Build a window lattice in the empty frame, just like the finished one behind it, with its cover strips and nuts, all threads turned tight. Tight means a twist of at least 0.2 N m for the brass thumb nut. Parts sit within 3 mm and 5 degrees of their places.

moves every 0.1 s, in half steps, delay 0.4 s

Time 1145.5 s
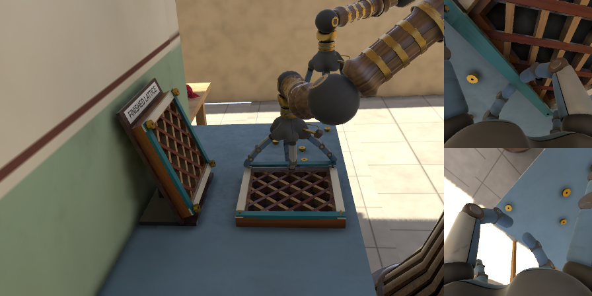C525 R589636646500600500401500516032t500474662i646500658m500526663r354500658e678554699 L542668567497600500500500400019t500519662i646500657m500480662r357500659e553576465

hold
L503502497
Li501500499
Lm500505497
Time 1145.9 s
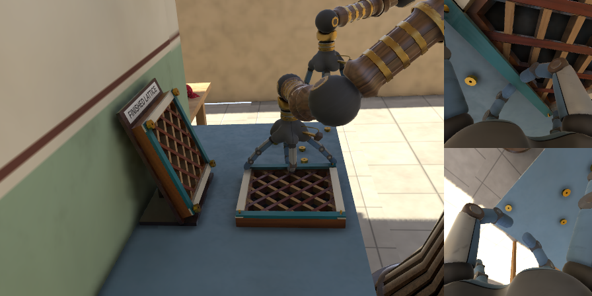C525 R589636646500600500401500516032t500474662i646500658m500526663r354500658e678554699 L542670567497600500500500400019t500519662i646500657m500480662r357500659e554577466

Lr501499501
hold
Rt500496503i499500501m500504503r501500501
Rt500479514i490500508m500521513r510500508
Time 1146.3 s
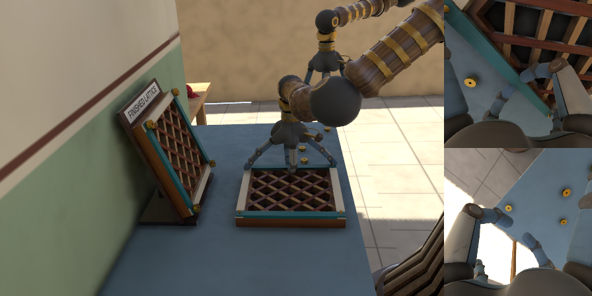C525 R589636646500600500401500516032t500474662i646500658m500526663r354500658e678554699 L542670567497600500500500400019t500519662i646500657m500480662r356500658e554577466

Rt500453519i478500515m500545519r522500515
Rt500433513i471500517m500565514r530500518
Rt500442502i474500513m500558504r526500513
Rt500464496m500539497
Rm500520496
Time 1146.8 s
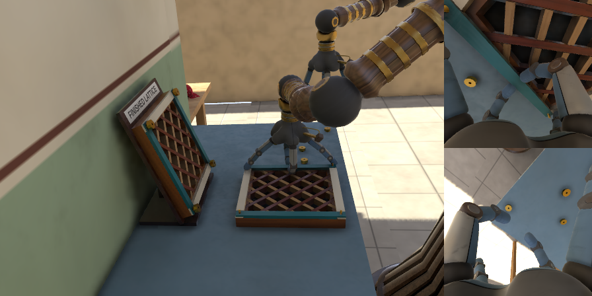C525 R589636646500600500401500516077t500451677i636500666m500547676r364500666e678554699 L542670567497600500500500400019t500519662i646500657m500480662r356500658e554577465

hold
hold
Rt500508500i496500500m500498499r504500500 Lt500497498m500504498r501500500
Rt500514500i491500500m500491500r509500500 L502498499t500499499m500501499r501500500
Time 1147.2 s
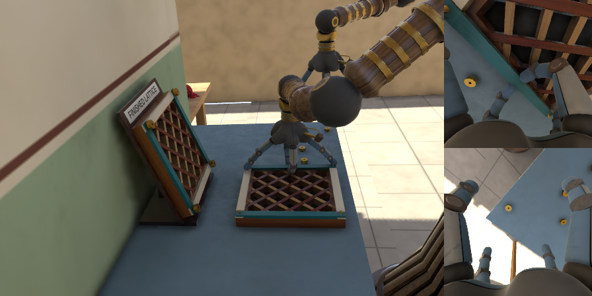C525 R589636646500600500401500516195t500391679i611500679m500606680r390500679e678554699 L542670567497600500500500400019t500519662i646500657m500480662r356500658e554577465

Rt500512500i488500500m500489500r512500500 Lt500501500m500499500r499500500
Rt500508500i489500500m500489500r511500500 L502498499t500502500m500499500r499500500
Rt500504500i489500500m500489500r511500500 Lt500502500m500498500
Rt500504500i489500500m500489500r511500500 Lt500502500m500497500
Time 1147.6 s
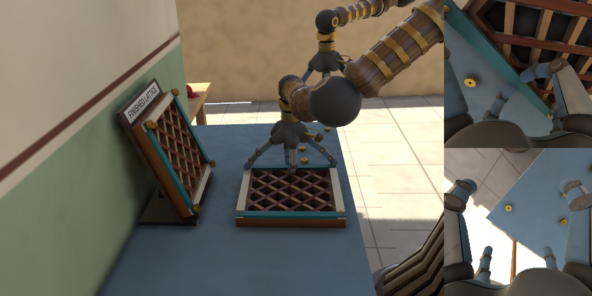C525 R589636646500600500401500516187t500399679i605500679m500605679r395500679e678554699 L542670567497600500500500400020t500519662i646500657m500480662r357500659e554577465

Rt500504500i489500500m500489500r511500500 Lt500503500m500496500
Rt500506500i489500500m500489500r511500500
Rt500507500i489500500m500489500r511500500
Rt500508500i489500500m500489500r511500500
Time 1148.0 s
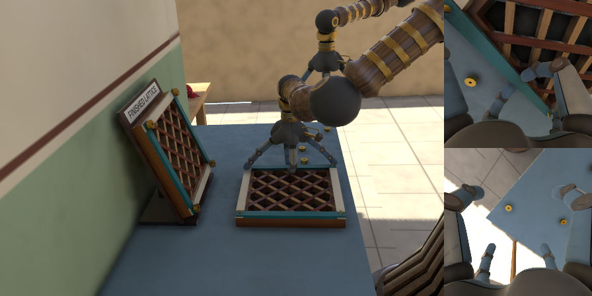C525 R589636646500600500401500516164t500408679i590500679m500591679r410500679e678554699 L542670567497600500500500400024t500522662i646500657m500478662r356500658e554577466

Rt500508500i489500500m500489500r511500500
Rt500509500i488500500m500488500r512500500 Lr501500500
Rt500509500i488500500m500488500r512500500
Rt500509500i488500500m500488500r512500500
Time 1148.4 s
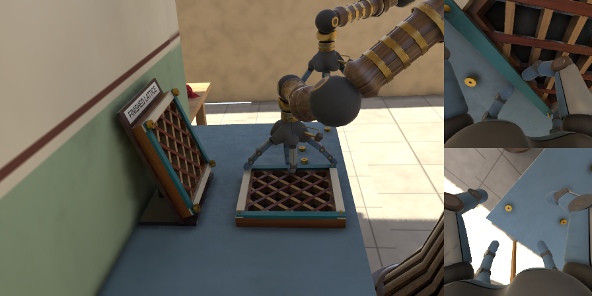C525 R589636646500600500401500516142t500416679i577500679m500577679r423500679e678554699 L542670567497600500500500400030t500524662i646500657m500475662r356500658e554577466

Rt500510500i488500500m500488500r512500500
Rt500512500i488500500m500488500r512500500
Rt500512500i487500500m500487500r513500500
Rt500512500i487500500m500487500r513500500 Lr499500500
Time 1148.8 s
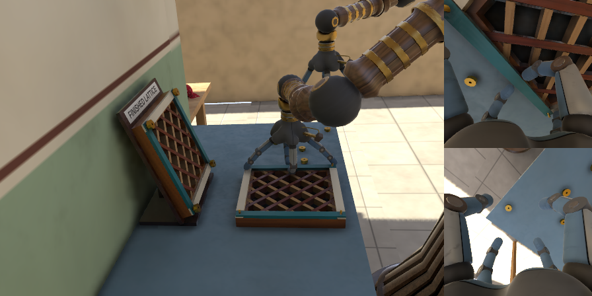C525 R589636646500600500401500516116t500427679i563500679m500563679r437500679e678554699 L542670567497600500500500400030t500524662i646500657m500475662r357500658e554577466

Rt500512500i487500500m500487500r513500500
Rt500513500i487500500m500487500r513500500
Rt500513500i487500500m500487500r513500500
Rt500513499i487500499m500487499r513500499
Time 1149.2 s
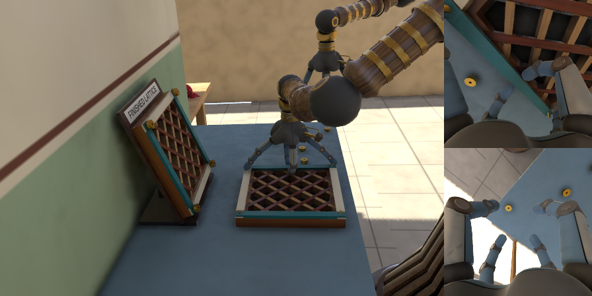C525 R589636646500600500401500516086t500442679i548500679m500548679r452500679e678554699 L542670567497600500500500400030t500524662i646500657m500475662r356500658e554577466

Rt500513499i493500499m500493499r507500499
Rt500512500i495500499m500494499r505500499
Ri499500500m500499500r501500500
Rt500501499i493500498m500493498r507500498
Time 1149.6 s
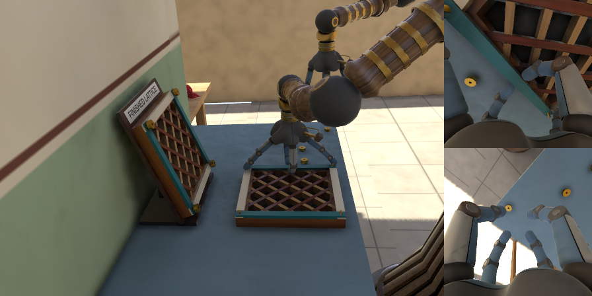C525 R589636646500600500401500516054t500459679i532500679m500532679r468500679e678554699 L542670567497600500500500400030t500524662i646500657m500475662r355500658e554577466

Rt500502500i499500500m500499500r501500500 Lr500500499
Rt500502499i498500499m500498499r502500499
Rt500507498i495500497m500494497r505500497 Lr501500500
Rt500502501i501500501m500501501r499500501
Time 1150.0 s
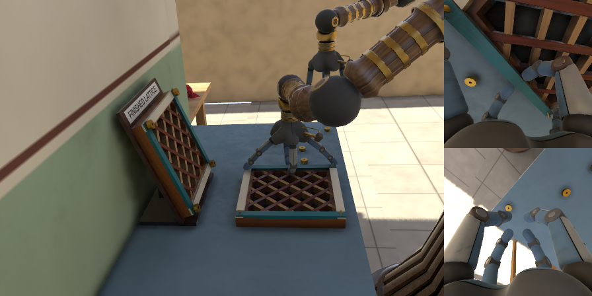C525 R589636646500600500401500516037t500470679i527500678m500527678r473500678e678554699 L542670567497600500500500400030t500524662i646500657m500475662r355500658e554577466

Rt500501500i498500500m500498500r502500500
Rt500499501i504500502m500504502r496500502 Lr499500500
hold
hold
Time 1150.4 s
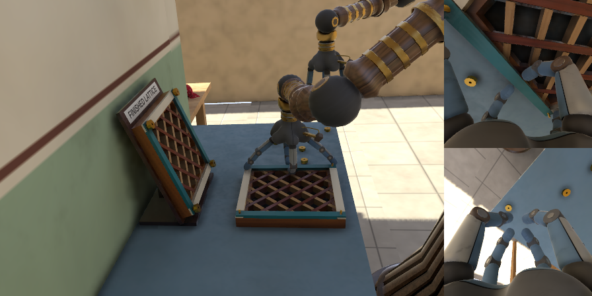C525 R589636646500600500401500516029t500474677i523500677m500523677r477500677e678554699 L542670567497600500500500400030t500524662i646500657m500475662r357500659e554577466

hold
hold
hold
L502496499r500500499
R501500494 L500488497
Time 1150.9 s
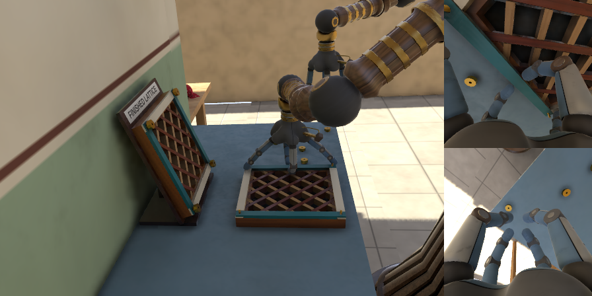C525 R589636646500600500401500516033t500473678i527500678m500526679r473500678e678554699 L542670567497600500500500400030t500524662i646500657m500475662r356500658e554577466

R496502488 L502470496t500501500r500500499
R491504479500496500500 L501454489i500500501r499500500
R485508466500488500500 L501444466500498500500m500499500r497500499e489476465
R479510455500478500500 L499442442500494500500t500501501e495474440
R477512452500464500500 L496454416499490498500e507482420
R477512452500454500500 L496470400500486497500e520488407
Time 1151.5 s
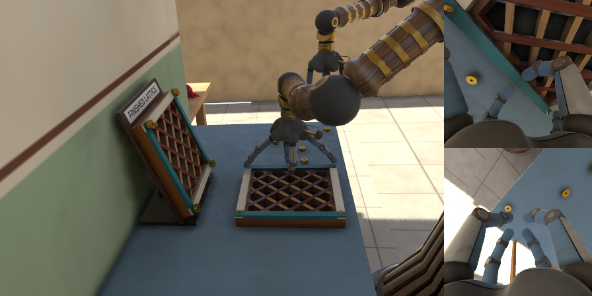C525 R588636644500600500401500516033t500473678i527500678m500526679r473500678e675555699 L542665566497600500500500400030t500525662i647500656m500475662r357500659e553575464

R478512454501448502500 L497480394500482497500t500501500e530492404
R478510454501446502500 L497486394499478498500e535494407
R479510455500446500500 L497488394499476498500e541492410
R478512454500444500500 L497486394499476498500e545490412
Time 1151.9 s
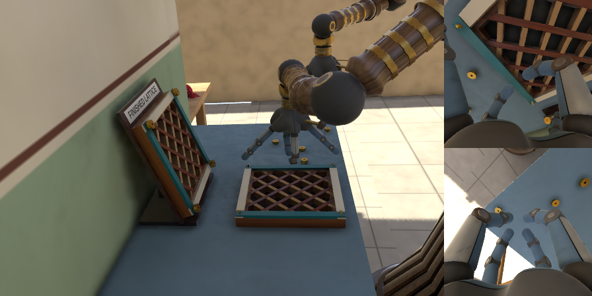C525 R583639635500600500400500494033t500473678i527500678m500526679r473500678e662556700 L541655552497600500506500400032t500526663i646500657m500474662r354500657e554571446

R478512454498444501500 L497486394499478498500e547488415
R476512455498446501500 L497486394499478498500e550486418
R477510456500446500500 L498486396499478498500e553484423
R479510455500444500500 L496488397499476498500e556482426
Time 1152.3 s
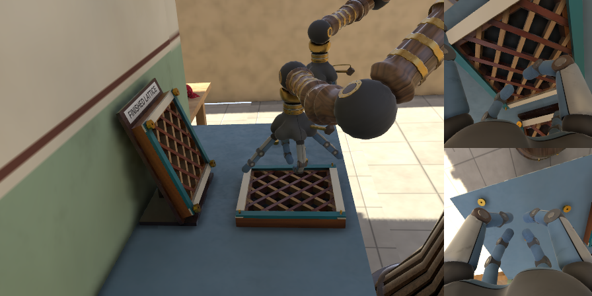C525 R578642625500600501411500454033t500473678i527500678m500526679r473500678e645553700 L540651529498600500522501403033t500526663i646500657m500474662r354500658e563569425

R479512455500446500500 L496486397499476498500
R479512455500446500500 L496486397499478498500
R477512456498444501500 L496486397499478498500
R477512456498446501500 L496486397500476500500
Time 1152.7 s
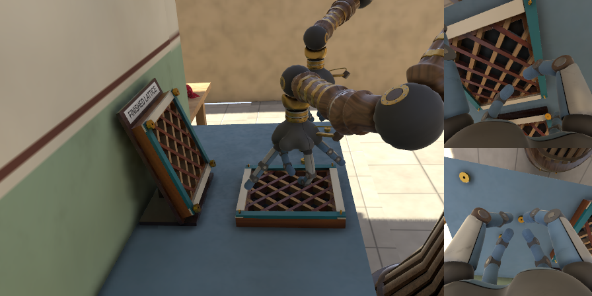C525 R572645615500600500439500421033t500473678i527500678m500526679r473500678e628549697 L539648506498600500539501408033t500526663i646500657m500474662r354500658e576566406

R479512455500446500500 L496486397500476500500
R476514455500446500500 L498486396499478498500e562472452
R475516453498450501500 L496486397499478498500e560470456
R476520455498458501500 L496486397500478500500e561474461
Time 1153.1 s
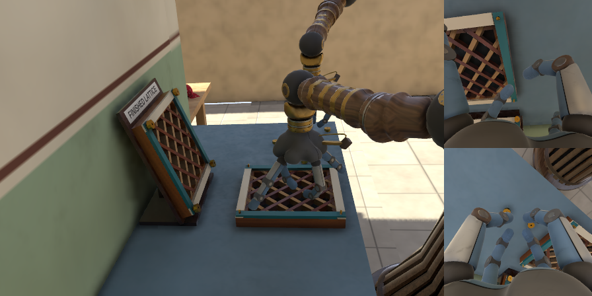C525 R567648606500600500478500402033t500473678i527500678m500526679r473500678e613547692 L538645483499600500555500416033t500526663i646500657m500474662r354500658e592562392

R482526458500474500500 L496486397500476500500
R486532467500488500500 L496484397500476500500
R492538484 L498484399499478498500
R499542496e497522487 L498486399499480498500
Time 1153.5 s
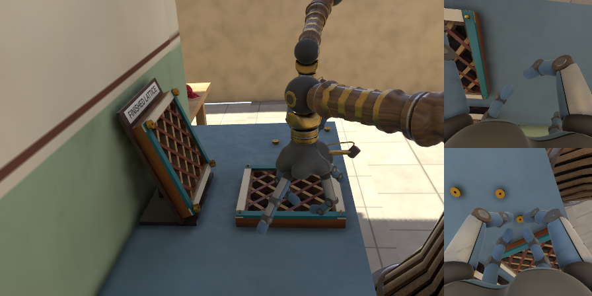C525 R561651595500600500518500402033t500473678i527500678m500526679r473500678e598545684 L536642460500600500569500427033t500526663i646500657m500474662r354500658e606556381

R501542502498500501500e501518492 L496486400498484501500
R503536503 L497486404498488501500
R504530502 L500488418500492500500
R501522502 L499488432
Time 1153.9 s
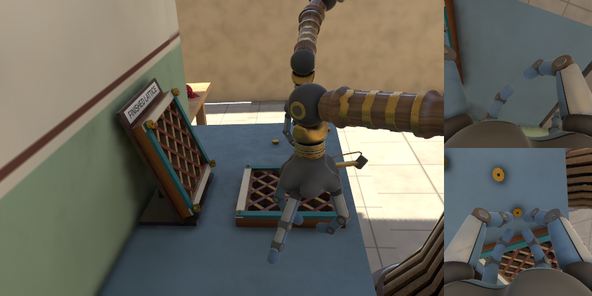C525 R558659589501600500526500404033t500473678i527500678m500526679r473500678e593550678 L535639437500600500580500441033t500526663i646500657m500474662r354500658e619552375

R501514502 L498492453e509482492
R501508502 L500494472
L503496487
hold
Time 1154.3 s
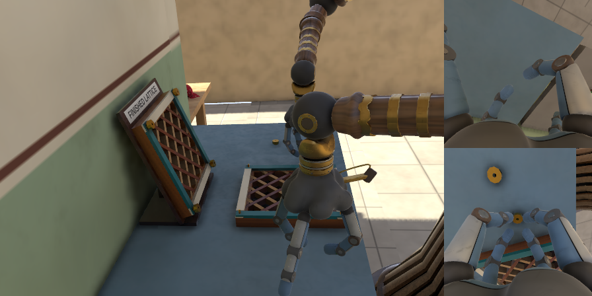C525 R558667589500600500527500404033t500473678i527500678m500526679r473500678e594553677 L534636417500600501585500447033t500526663i646500657m500474662r354500658e628548372

hold
hold
hold
hold
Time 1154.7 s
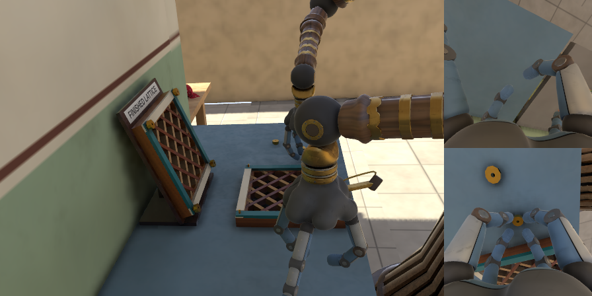C525 R558669589500600500527500404033t500473678i527500678m500526679r473500678e594554677 L534636411500600501585500447033t500526663i646500657m500474662r354500658e628546372

R503500503 L503498503
hold
L503498503
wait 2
R501512502t500503500i497500500m500497500r503500500
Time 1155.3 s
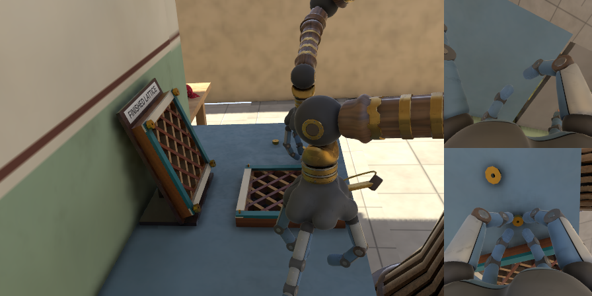C525 R558669590500600500527500404033t500473678i527500678m500526679r473500678e594554677 L534636411500600500585500447033t500526663i646500657m500474662r354500658e628546372

R501526502t500504500i496500500m500496500r504500500
R503524500t500504500i496500500m500495500r504500500
R503512500t500504500i495500500m500495500r505500500
R501504502t500504500i496500500m500495500r505500500
Rt500504500i495500500m500499500r505500500
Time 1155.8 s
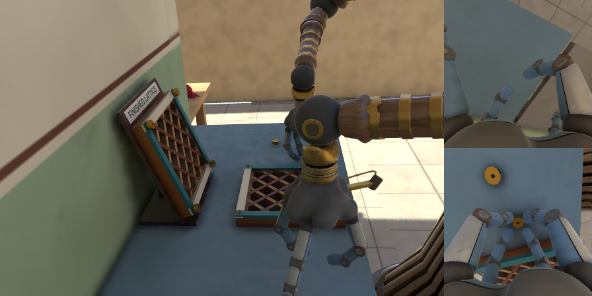C525 R558671590500600500527500404029t500476678i525500679m500524679r475500679e594556676 L534636411500600500585500447033t500526663i646500657m500474662r354500658e628546372

R501496502t500501500i499500499m500498499r501500499
R501494502t500505497i492500495m500491495r508500495
R503486500t500509495i486499492m500484492r514500492
R503478500t500511493i483499491m500482490r518500490
